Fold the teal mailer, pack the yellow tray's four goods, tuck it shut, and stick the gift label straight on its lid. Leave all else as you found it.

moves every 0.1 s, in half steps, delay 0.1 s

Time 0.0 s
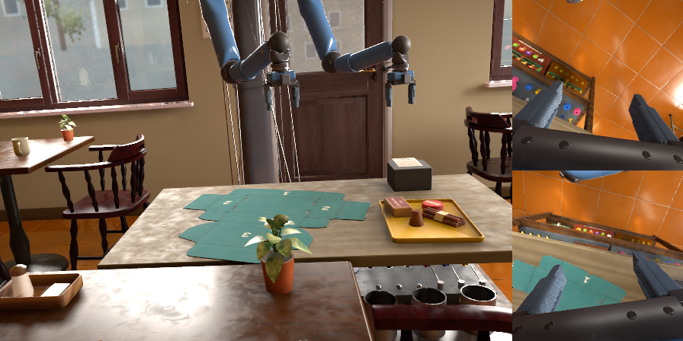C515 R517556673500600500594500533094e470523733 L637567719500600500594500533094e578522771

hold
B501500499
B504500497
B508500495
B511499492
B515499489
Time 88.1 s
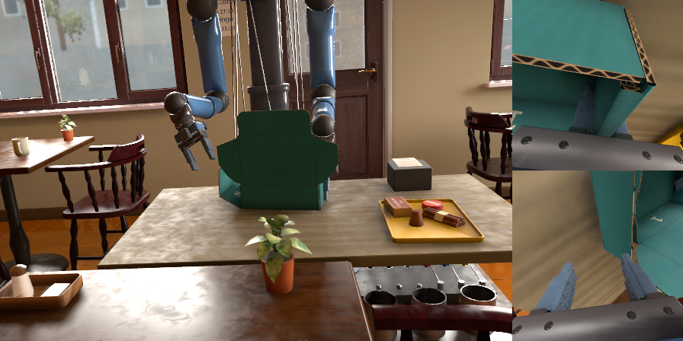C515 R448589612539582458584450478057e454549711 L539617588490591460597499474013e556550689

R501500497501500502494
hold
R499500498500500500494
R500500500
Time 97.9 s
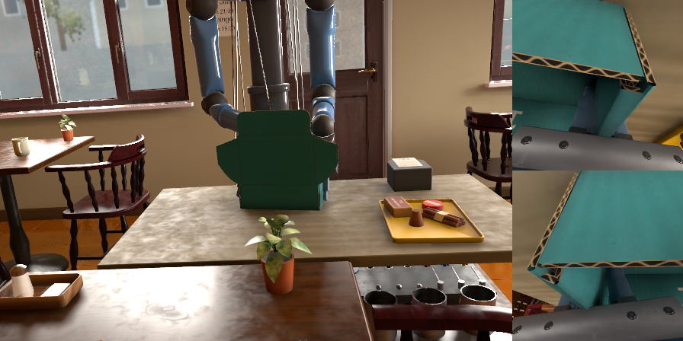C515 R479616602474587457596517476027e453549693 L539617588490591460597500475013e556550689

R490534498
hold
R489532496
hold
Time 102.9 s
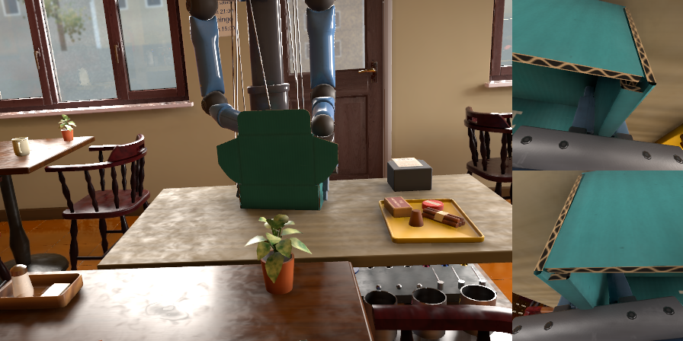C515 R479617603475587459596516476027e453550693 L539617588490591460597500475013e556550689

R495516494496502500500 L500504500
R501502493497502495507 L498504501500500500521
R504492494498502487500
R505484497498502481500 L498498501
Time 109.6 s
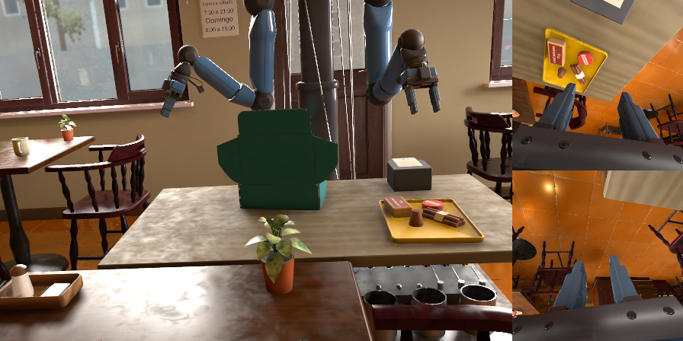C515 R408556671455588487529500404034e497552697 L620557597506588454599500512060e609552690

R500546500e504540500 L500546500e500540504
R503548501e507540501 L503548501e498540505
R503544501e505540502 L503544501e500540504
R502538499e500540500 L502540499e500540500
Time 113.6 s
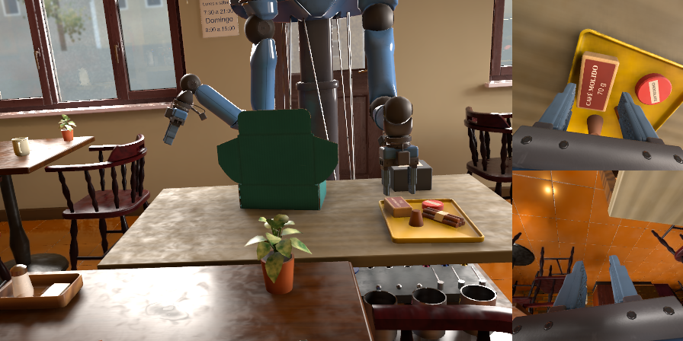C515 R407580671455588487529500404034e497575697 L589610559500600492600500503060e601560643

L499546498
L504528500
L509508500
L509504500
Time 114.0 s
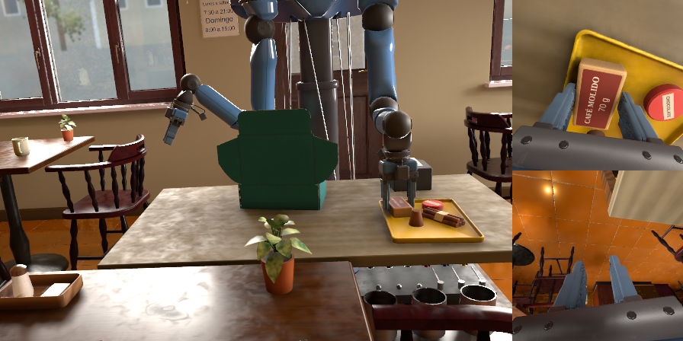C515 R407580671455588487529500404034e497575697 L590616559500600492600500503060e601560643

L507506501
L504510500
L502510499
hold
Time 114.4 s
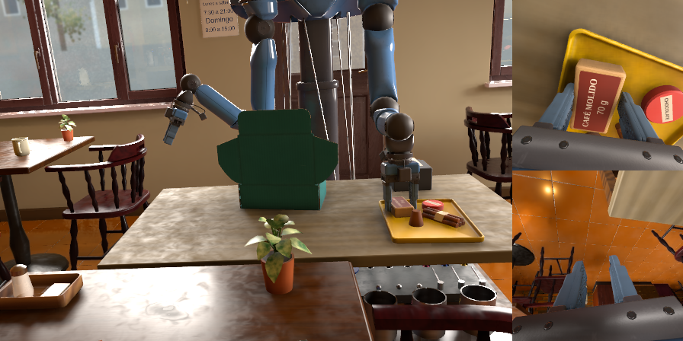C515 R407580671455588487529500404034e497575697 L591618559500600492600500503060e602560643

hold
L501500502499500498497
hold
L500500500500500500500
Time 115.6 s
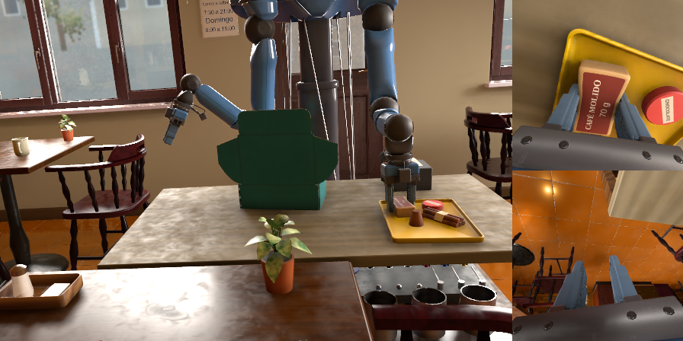C515 R407580671455588487529500404034e497575697 L591618559501600491600500503046e602560643

L500500500500500500497
hold
hold
L500498500
L500486500
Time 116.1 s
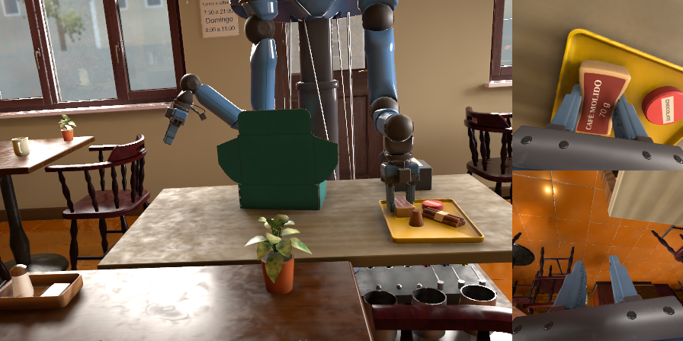C515 R407580671455588487529500404034e497575697 L591618559501600491600500503043e602560643

L500472500
L500460500
L500452500
L500456500
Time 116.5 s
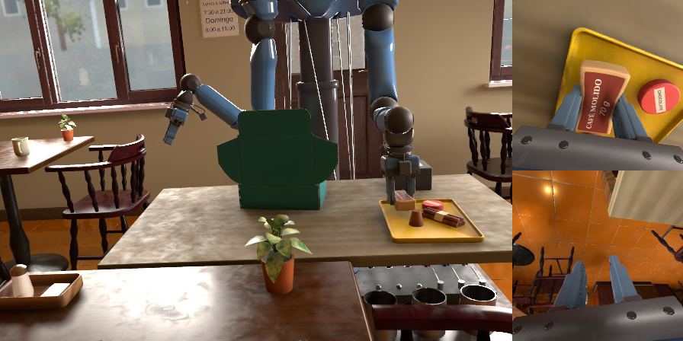C515 R407580671455588487529500404034e497575697 L591610559501600491600500503043e601560643

L500468500
L500482500
hold
hold
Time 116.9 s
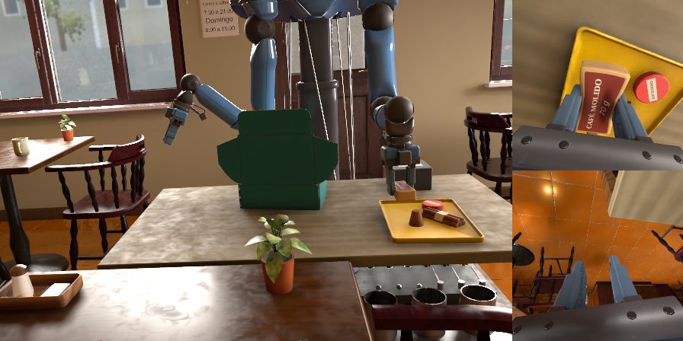C515 R407580671455588487529500404034e497575697 L591606559501600491600500503043e601560642

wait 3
L501498502
hold
hold
L500498500
hold
L499494503
L492476511495500503500
L483456524488502503500
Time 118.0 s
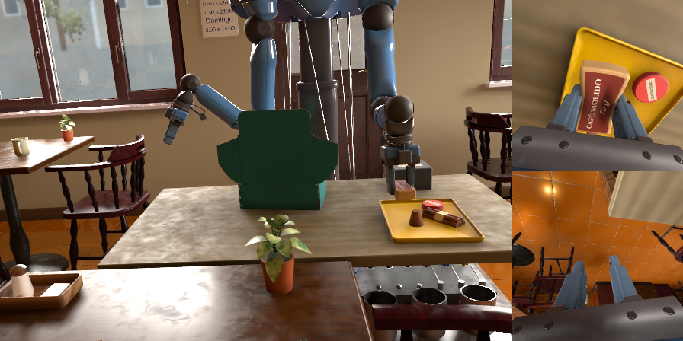C515 R407580671455588487529500404034e497575697 L591605559500600491600500503043e601561644

L469442546483504502500
L455438564479506501500
L445454575479510501500
L435474582481514498500
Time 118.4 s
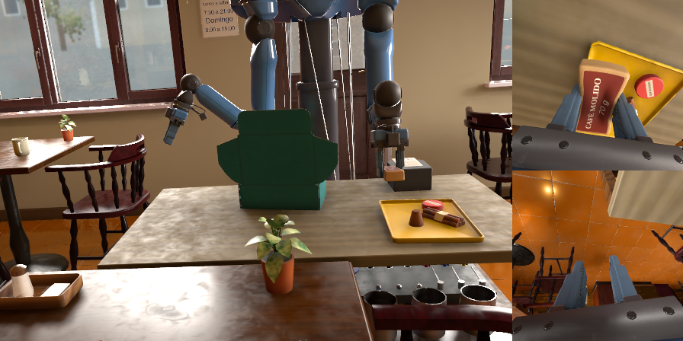C515 R407580671455588487529500404034e497575697 L583592570498597476600502499043e600568658

L422490573488514497500
L409498559493512499500
L399502548502510499500
L393504540510508497500
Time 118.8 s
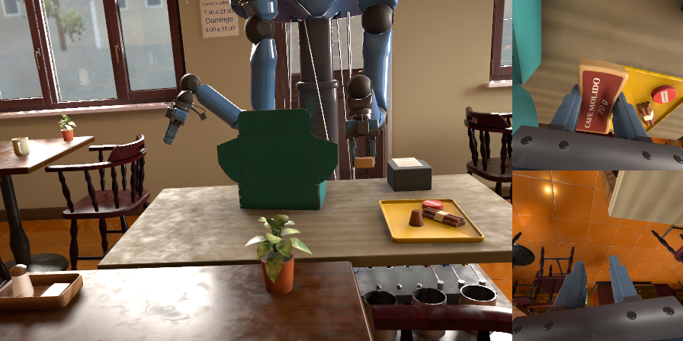C515 R408580671455588487529500404034e497575697 L565590585497595468599500489043e596571668

L390506530513508498500
L390508526513508498500
L390508526511506499500
L391506528511506499500
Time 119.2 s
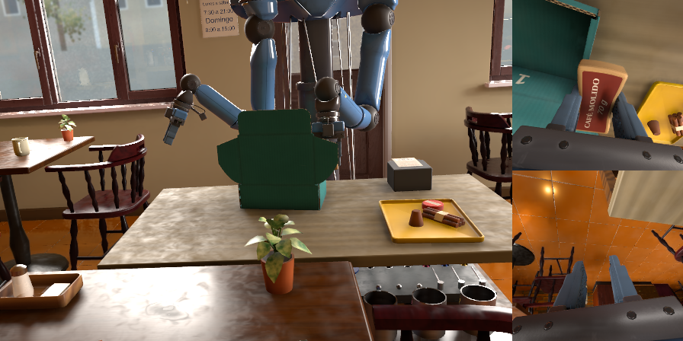C515 R407580671455588487529500404034e497575697 L540592592497597477599499483043e585567663

L390506526511506499500
L390506526511506499500
L390506526511506499500
L394506524511506499500
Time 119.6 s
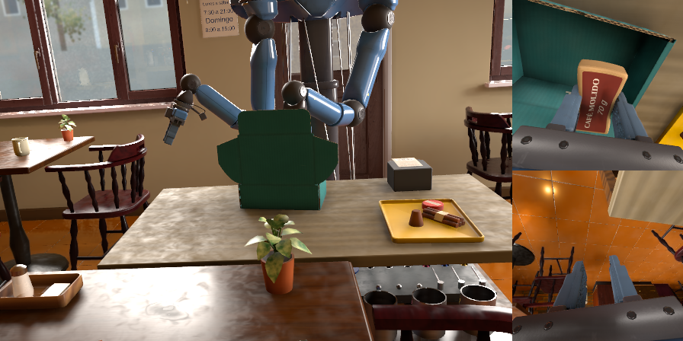C515 R407580671455588487529500404034e497575697 L516594598498599485598499479043e570559658

L412504520509506500500
L436502515507504501500
L467500509
hold
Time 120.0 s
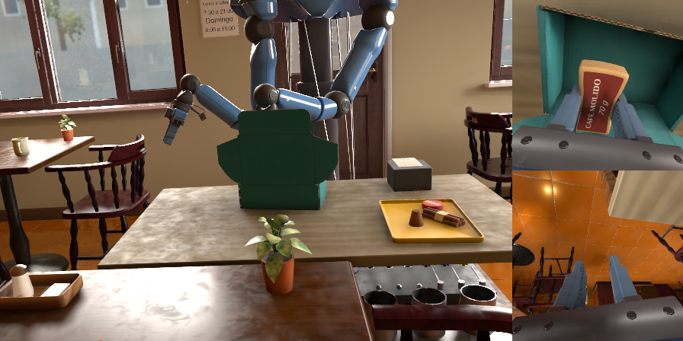C515 R407580671455588487529500404034e497575697 L498595602499600491597499476043e561552655

hold
hold
hold
hold
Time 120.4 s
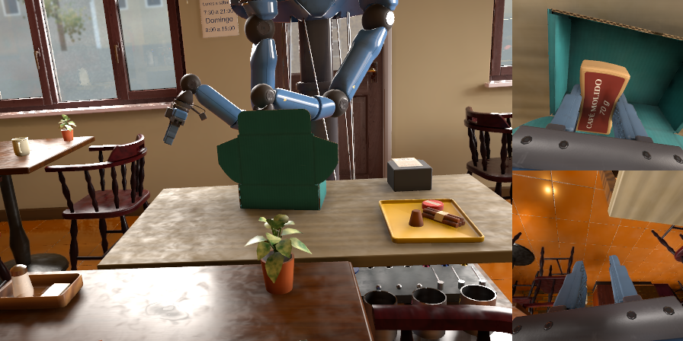C515 R408580671455588487529500404034e497575697 L498595602498600491597500476043e561552655

L499520498
L499542498
L499564498
L498574496
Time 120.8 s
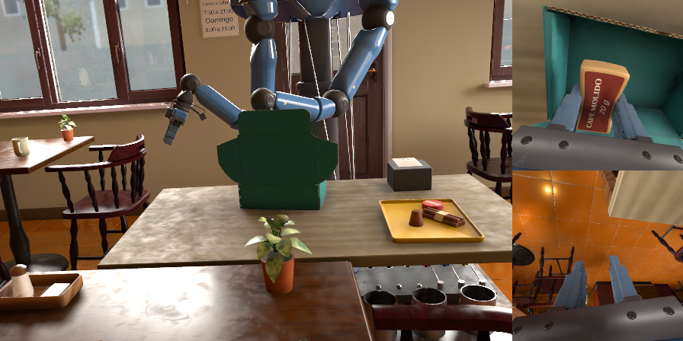C515 R407580671455588487529500404034e497575697 L498601602498600491597500476043e561553656

L499570498
L500558500
L500542500
L500526500500500500517
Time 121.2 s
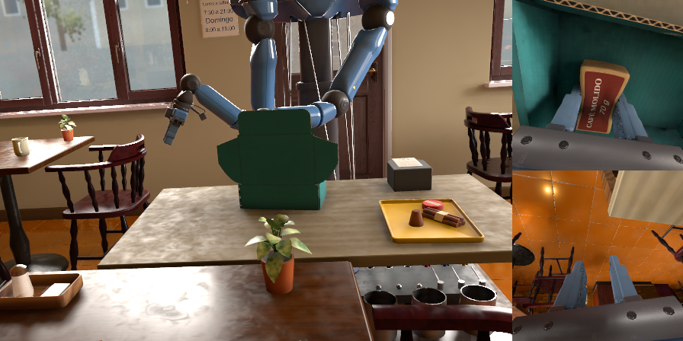C515 R407580671455588487529500404034e497575697 L498616601498600492597500476043e561553656

L500512500
hold
hold
L501498502
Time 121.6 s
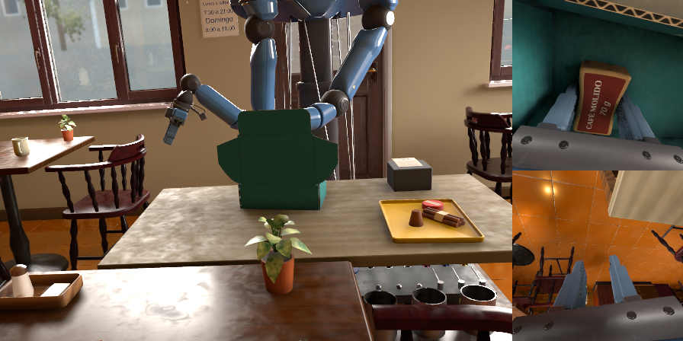C515 R407580671455588487529500404034e497575697 L497619601498600492597500476060e561552655

hold
hold
hold
L500470500
L500436500
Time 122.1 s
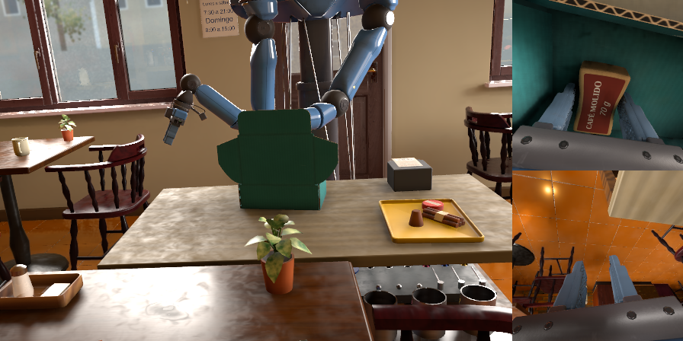C515 R407580671455588487529500404034e497575697 L498616601498600492597500476060e561553656

L504404498
L516392497498500501500
L556420487495494503500
L600462477493486503500
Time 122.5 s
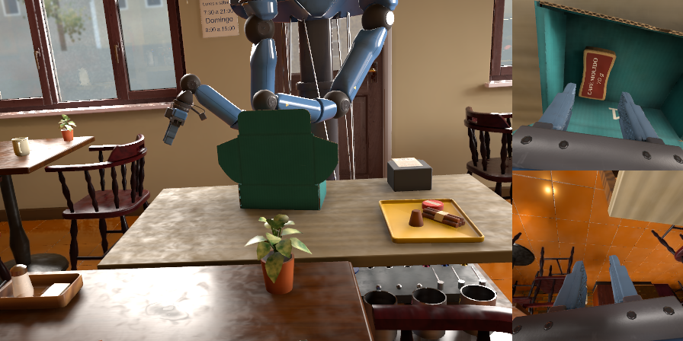C515 R407580671455588487529500404034e497575697 L503596600497599489597501478060e565555656

L623488470491484504500
L628496467488484503500
L628498467488484503500
L627498468490484503500
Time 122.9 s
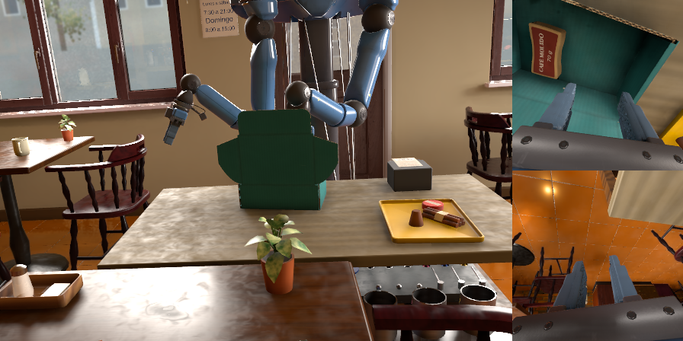C515 R408580671455588487529500404034e497575697 L530594593495598481599503489060e582565661

L625498469490484503500
L626498466488484503500
L624498458488482503500
L620498449490482503500
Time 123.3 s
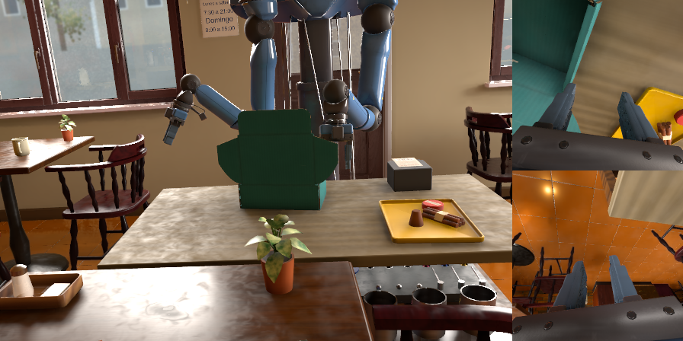C515 R407580671455588487529500404034e496575697 L558593586494596472600506501060e595570666

L613500439496476502500
L608502430504470498500
L602502420510466497500
L593502411512464497500
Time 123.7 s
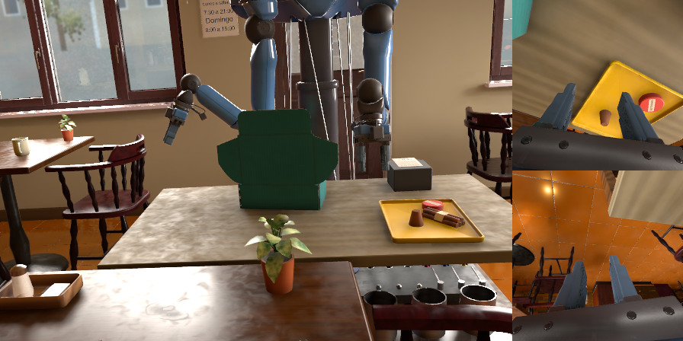C515 R407580671455588486529500404034e496575697 L582593571500596474597506523060e600568658

L588502407512464497500
L586504406512464497500
L584512407509470496500
L580520408505478497500
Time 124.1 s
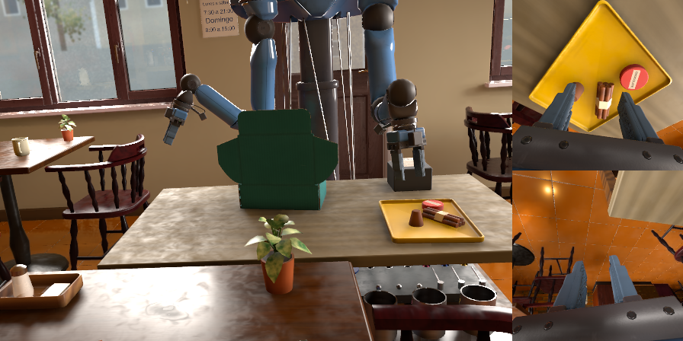C515 R407580671455588487529500404034e497575697 L601595550508598483588501547060e603556637

L564524425502488499500
L545524445
L524516471
hold
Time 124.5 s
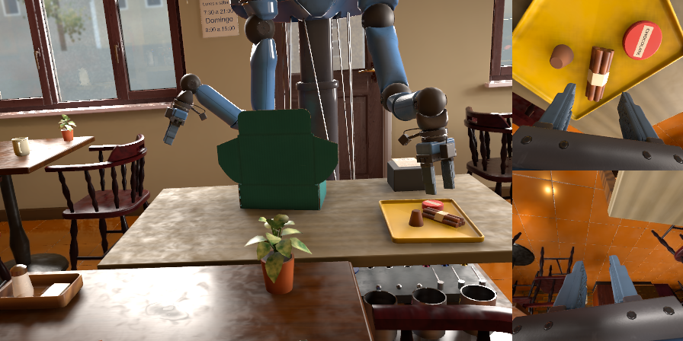C515 R408580671455588487529500404034e497575697 L612600538509599485586500552060e608547627

hold
L498498501500500500500
hold
L499504498
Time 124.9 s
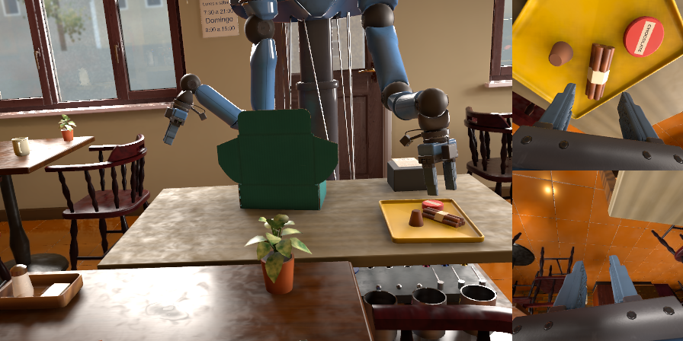C515 R407580671455588487529500404034e497575697 L612600538509598485586500551060e608547627

L499520498
L501538497500498500500
L503560496
L503572496
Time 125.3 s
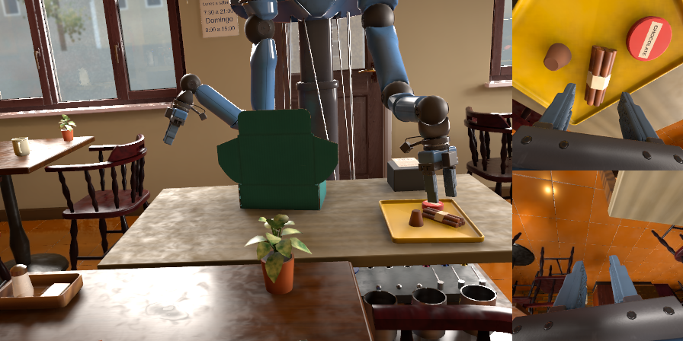C515 R407580671455588487529500404034e497575697 L612608537509599485585500552060e608546626

L503562496
L503542496
L501520497
L500506500
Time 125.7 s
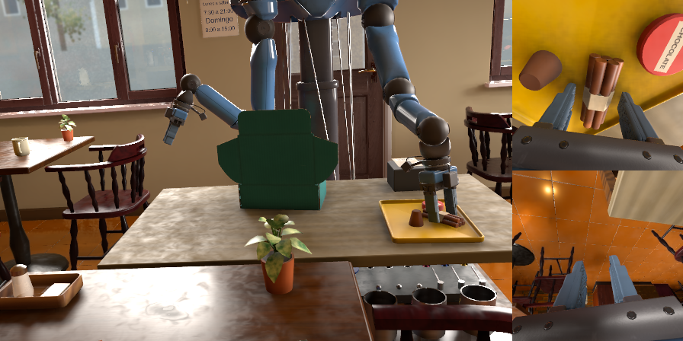C515 R408580671455588487529500404034e497575697 L612618536509599485585500552060e608543623

hold
L501498502500500500497
hold
L500500500
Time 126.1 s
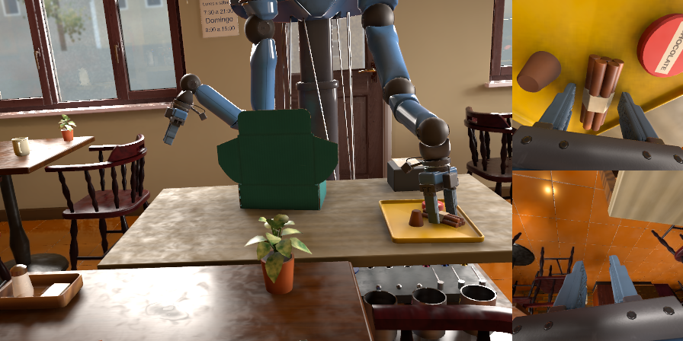C515 R407580671455588487529500404034e497575697 L612618537509599485585500552060e608543623

hold
L498500501500500500497
hold
L500500500500500500497
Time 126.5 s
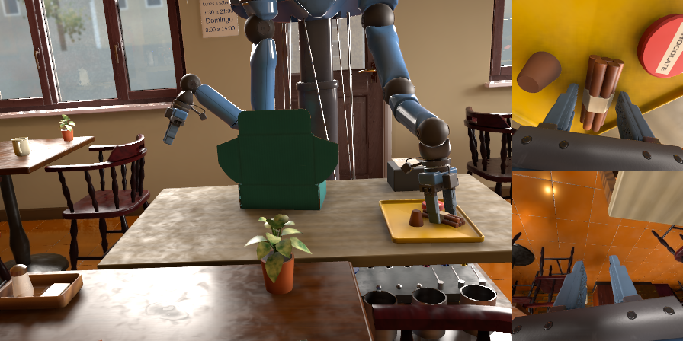C515 R407580671455588487529500404034e497575697 L612619537509599485585500552054e608543623

hold
L500498500500500500497
hold
L501500502500500500497
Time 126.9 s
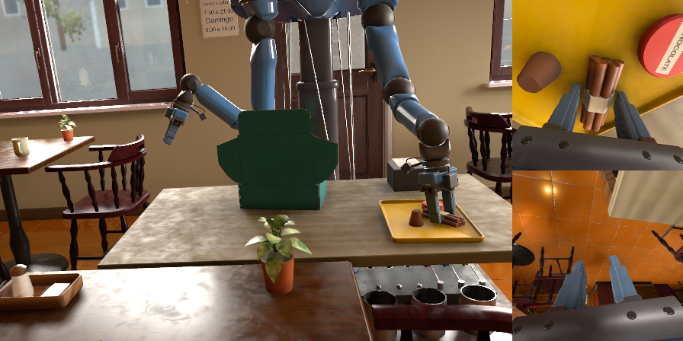C515 R408580671455588487529500404034e497575697 L612618537509599485585500552048e608543623

hold
L500500500500500500497
hold
L500498500500500500497
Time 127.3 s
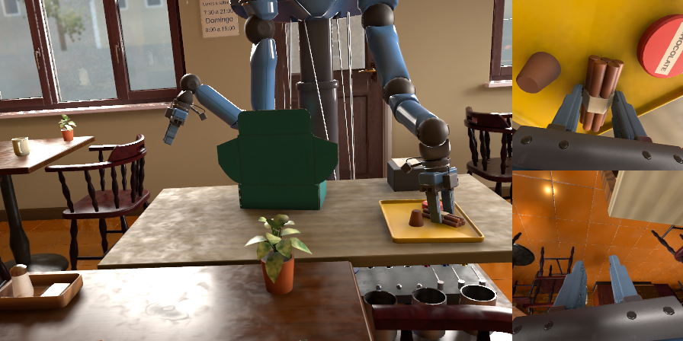C515 R407580671455588487529500404034e497575697 L612619537509599485585500552042e608543623

hold
L500500500500500500497
hold
hold
hold
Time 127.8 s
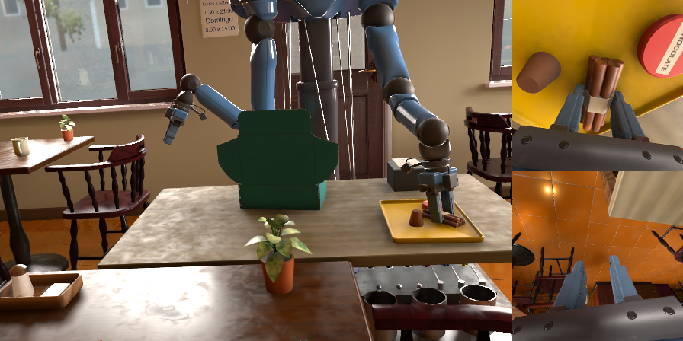C515 R407580671455588487529500404034e497575697 L612619537509599485585500552039e608543623

L500478500
L499454503
L492432511
L482414522
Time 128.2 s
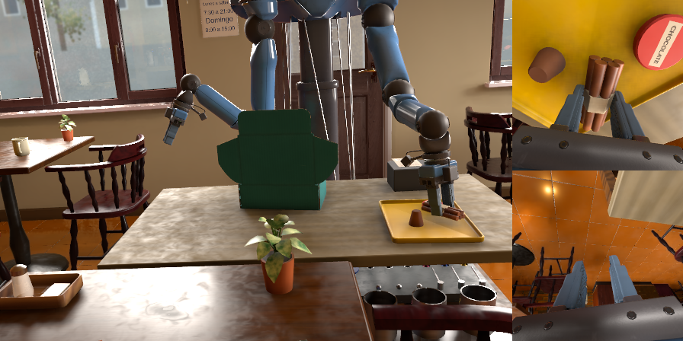C515 R408580671455588487529500404034e497575697 L612610537509598485585500552039e607546626

L469410542500502500500
L454420562499508498500
L444444578496520497500
L436468588495534498500
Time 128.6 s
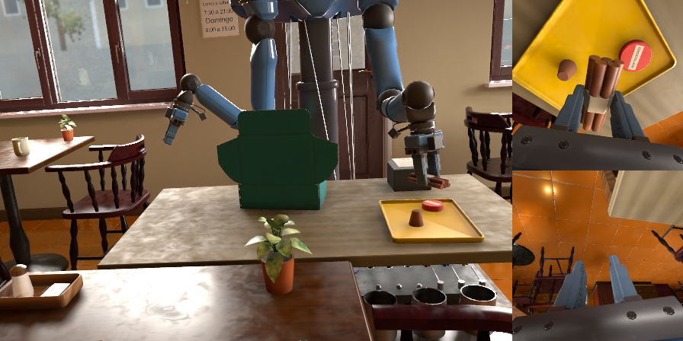C515 R407580671455588487529500404034e497575697 L602593550509598482589500546039e604556637

L432482595492538497500
L430488594492538497500
L423492588492540497500
L413496582494540496500
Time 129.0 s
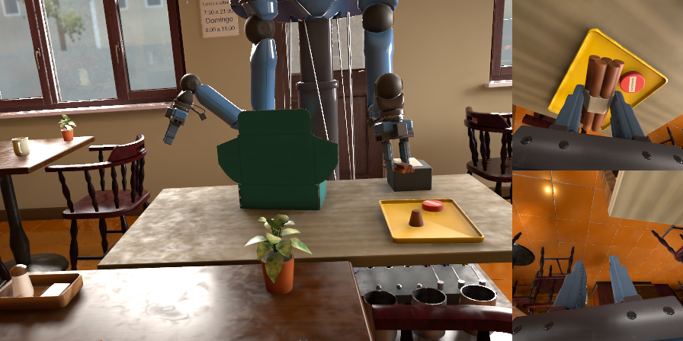C515 R408580671455588487529500404034e496575697 L586589570504596474598501517039e600567656

L404500573499532498500
L396504561504524500500
L390510548506520499500
L386514539506520499500
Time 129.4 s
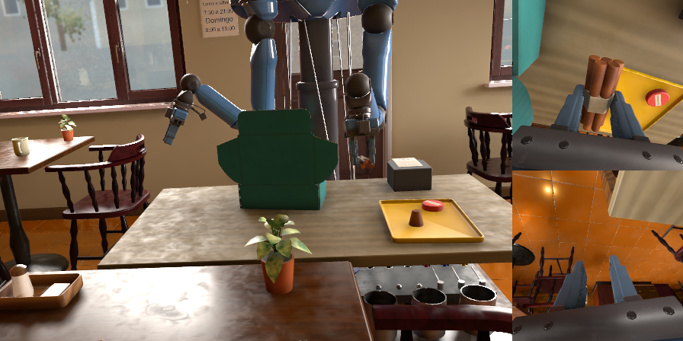C515 R408580671455588487529500404034e497575697 L564590584500597474600499497039e595569663

L385512533507518501500
L383512529509516500500
L383514529507518501500
L389512527507518501500
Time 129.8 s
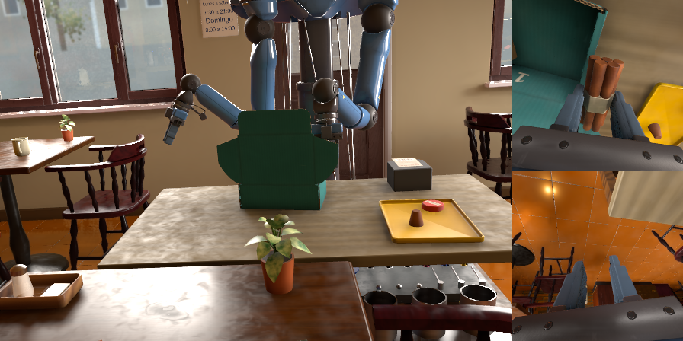C515 R407580671455588487529500404034e497575697 L538593590497598480599499483039e585566661

L407510523505514502500
L431506518503510501500
L465504510
L490500503
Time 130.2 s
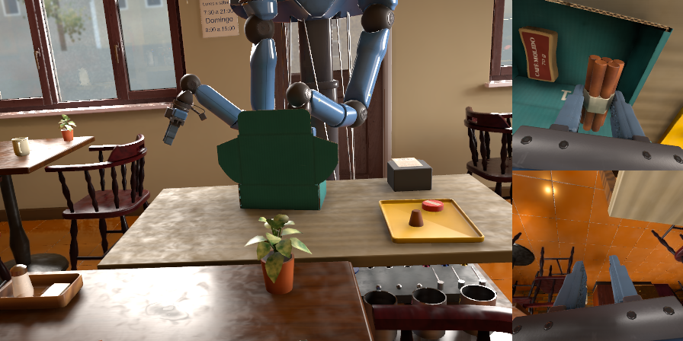C515 R407580671455588487529500404034e497575697 L523595594496598483597499476039e577563659

hold
hold
hold
hold
L500520500
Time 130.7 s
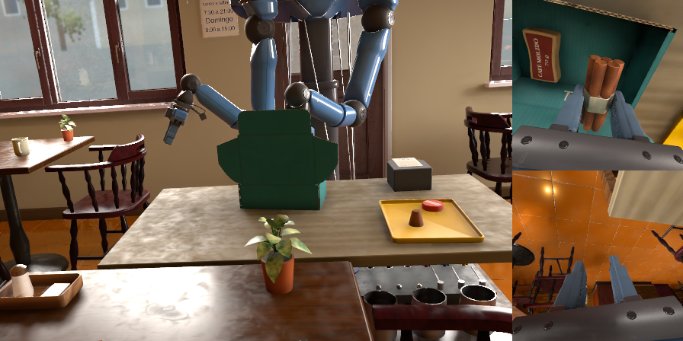C515 R407580671455588487529500404034e497575697 L523595594496598483597500476039e577563659

L501542502
L501564502502502499500
L501574502
L501572502
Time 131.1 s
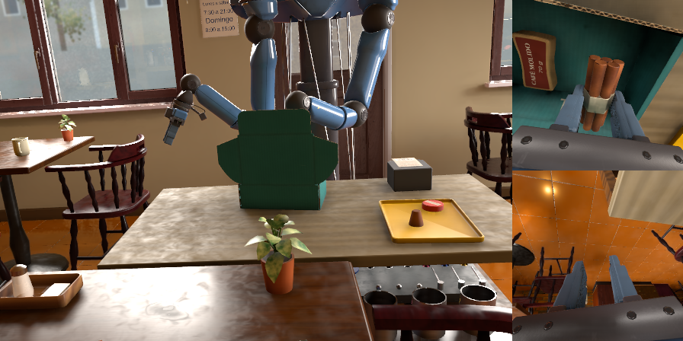C515 R408580671455588487529500404034e497575697 L523606594496599484597500475039e579564661

L500560500
L500542500
L500526500499500503510
L501512502
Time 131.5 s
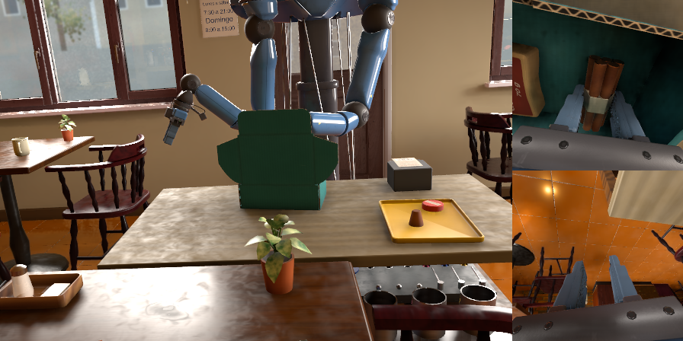C515 R407580671455588487529500404034e497575697 L523618594496599484597500475039e580565662

L501502502500500500500
L500498500
hold
hold
